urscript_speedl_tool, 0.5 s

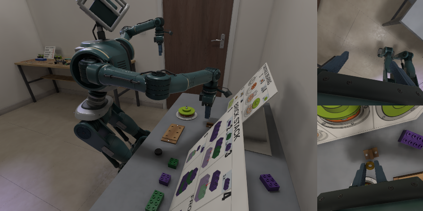R 223 435 717, 0 100 0, -43 -1 -90, 23. L 4 215 1311, 0 100 0, -7 0 -100, 110. Base. Camera 490, -3 46 89, 100 6 0

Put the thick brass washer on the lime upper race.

speedl(in_tool([-0.192, -0.078, -0.035, 0.00, 0.00, 0.00]), a=5) # right
rq_move(254) # right
speedl(in_tool([0.000, 0.000, 0.000, 0.00, 0.00, 0.00]), a=5) # left
rq_move(0) # left
set_base([0.000, 0.000, 0.000])
